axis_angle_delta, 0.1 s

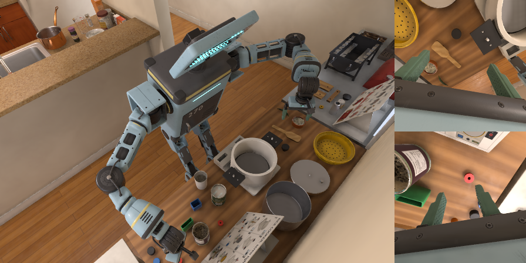R 484 -491 123, 0 1 -100, 56 -83 -1, 54. L 436 316 304, 0 -1 -100, -74 -67 1, 105. Base. Camera 737 -514 1209, -50 36 -79, 65 75 -7

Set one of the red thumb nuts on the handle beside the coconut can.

right position: 0.5 -1.9 -2.2; rotation: -0.37 0.06 -0.93 1.3
left position: 0.3 0.4 0.6; rotation: 0.04 -0.01 1.00 2.7
base: 0.0 0.0 0.0
